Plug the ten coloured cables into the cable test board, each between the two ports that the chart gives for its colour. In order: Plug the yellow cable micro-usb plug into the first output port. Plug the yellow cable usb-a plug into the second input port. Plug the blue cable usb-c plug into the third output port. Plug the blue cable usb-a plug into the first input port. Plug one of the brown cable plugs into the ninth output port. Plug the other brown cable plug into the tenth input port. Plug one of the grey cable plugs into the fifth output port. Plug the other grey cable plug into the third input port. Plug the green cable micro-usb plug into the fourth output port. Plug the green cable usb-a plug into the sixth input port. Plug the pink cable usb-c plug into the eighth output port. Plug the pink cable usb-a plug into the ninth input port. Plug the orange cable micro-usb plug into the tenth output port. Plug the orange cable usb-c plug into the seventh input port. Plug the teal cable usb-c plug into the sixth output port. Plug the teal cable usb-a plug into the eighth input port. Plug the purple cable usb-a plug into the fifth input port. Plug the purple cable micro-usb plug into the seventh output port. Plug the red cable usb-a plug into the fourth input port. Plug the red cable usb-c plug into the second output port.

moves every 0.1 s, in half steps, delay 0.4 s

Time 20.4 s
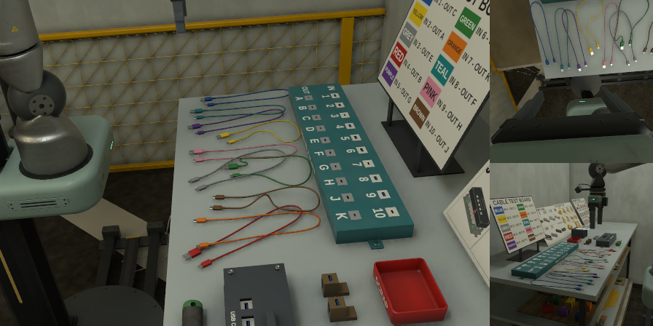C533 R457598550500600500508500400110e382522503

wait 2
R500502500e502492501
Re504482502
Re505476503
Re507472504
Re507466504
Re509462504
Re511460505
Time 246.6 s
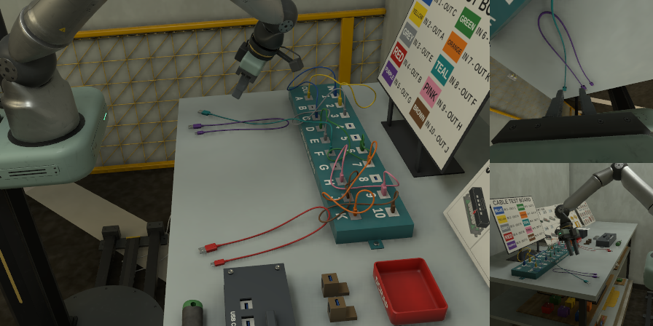C533 R482644545445579527463506407030e457541482

R486520515501500512500
R495508506
R499502502502502501500
hold
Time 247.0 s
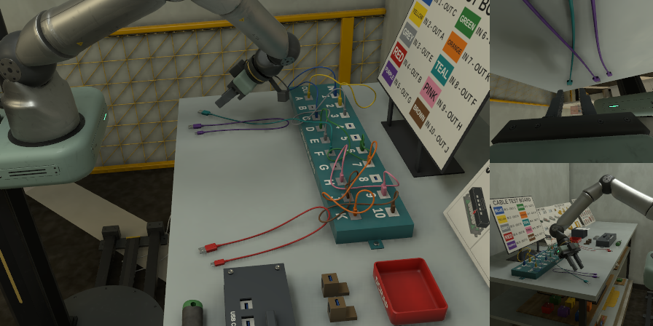C533 R474653554430565529462500407030e467556486

hold
hold
R491504505501504503500
R478510509502508505500
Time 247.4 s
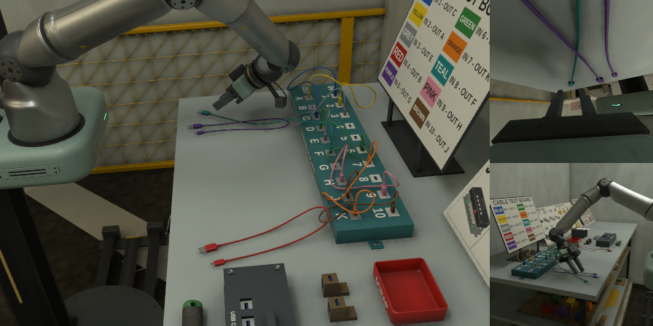C533 R474653554429564530461500408030e468558486

R463516515503512508500
R457520519505516509500
R468524515505512507500e505522480
R483524507503506504500e507524486
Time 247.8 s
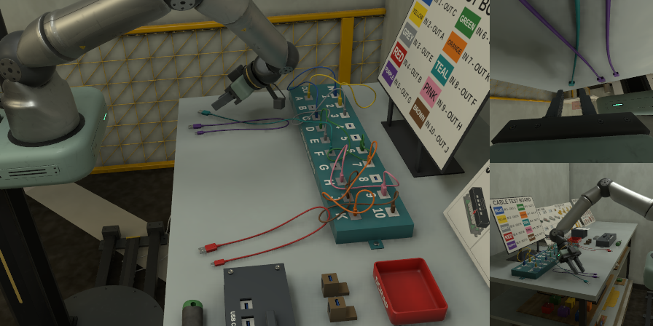C533 R471655556429562533458500409030e468558486

R494518504e506516496
R497510501500502500500e503508499
Re502504501
R501502498
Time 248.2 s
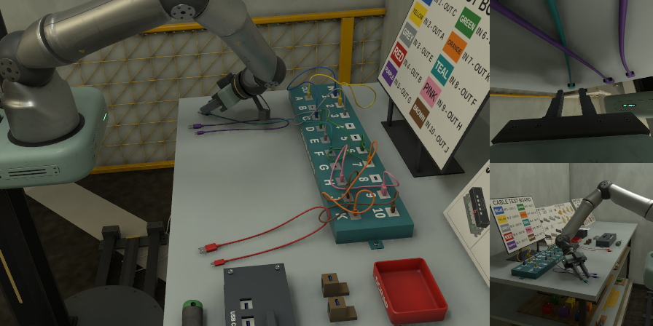C533 R465659558429558540451500413030e469562482

hold
hold
R500500500500500500470
hold
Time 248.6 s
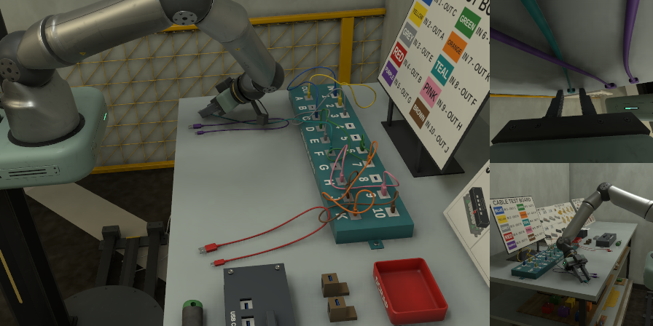C533 R464661558429558540451500413030e469563482

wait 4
R500490500500500500505
R501476498497500501500
R509460487490506502500
R517448470479514501500
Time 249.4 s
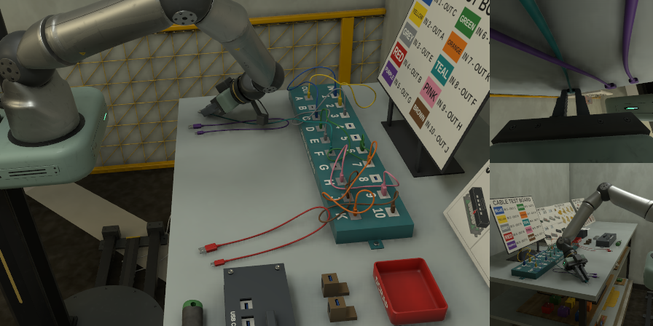C533 R464661558429558540451500413014e469563482

R529442445466526501500
R541442425453538501500
R549446415445546502500
R549454415444550501500e446426514
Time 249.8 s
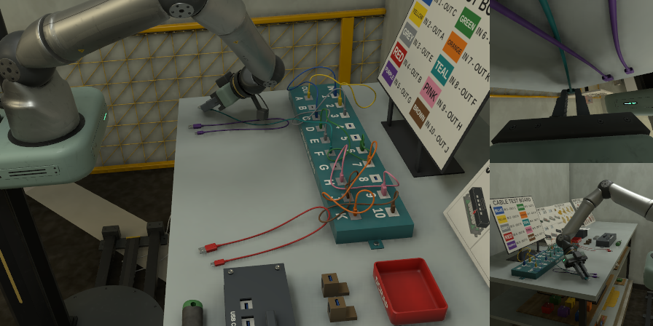C533 R466654556430559540448495415014e465554482

R549470415446552500500e454442513
R548484416450554498500e463454515
R548496421451558496500e470464516
R547502423453560495500
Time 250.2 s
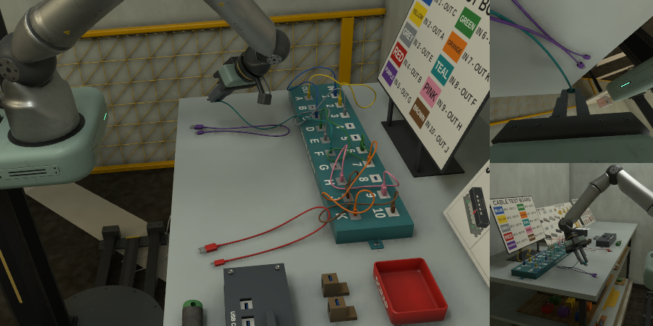C533 R476641538443575534423465447014e453536484

R545504422457562492500
R545504422461564490500
R546504420463568489500
R548502421468568489500
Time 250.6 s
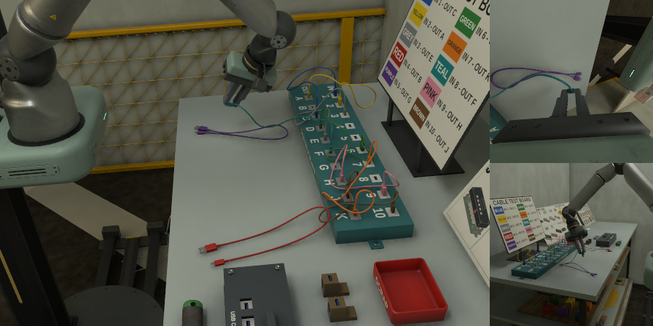C533 R487639520458587526410457500014e446528487

R548502421471568486500
R545502422472570484500
R546502420478570482500e494496504
R549502419482566482500e499500497
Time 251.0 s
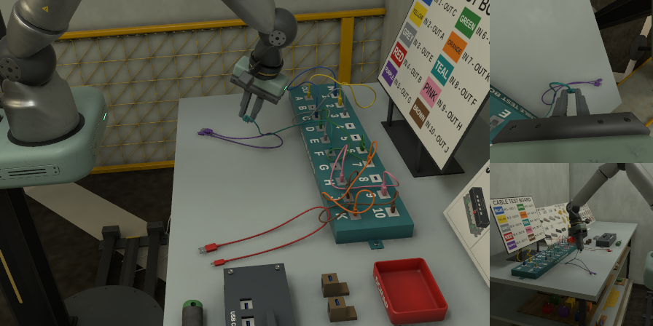C533 R497640502477596518421471555014e443524490

R550504411486560484500e509508491
R551506409489550486500
R551512414494540486500
R550522429495530488500
